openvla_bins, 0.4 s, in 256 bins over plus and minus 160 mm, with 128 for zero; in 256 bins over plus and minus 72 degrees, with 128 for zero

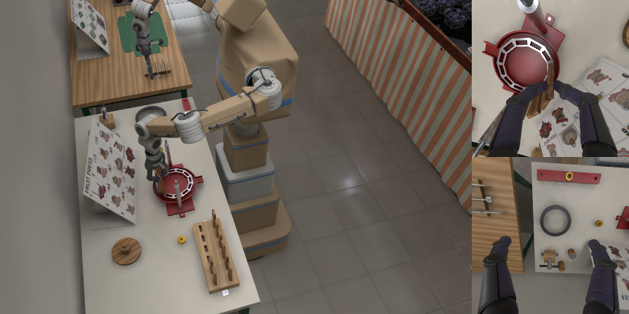R -414 -429 1938, -1 64 77, 29 74 -61, 126, tips 0 -74 146, 0 74 147. L -323 87 1711, 0 64 77, -69 56 -46, 4, tips 0 11 145, 0 -10 146. Base. Camera 1537, 1 -64 -77

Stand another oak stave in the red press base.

128 128 128 128 128 128 255 128 128 128 128 128 128 127 133 134 128 128 128 0 128 132 130 128 121 132 128 128 128
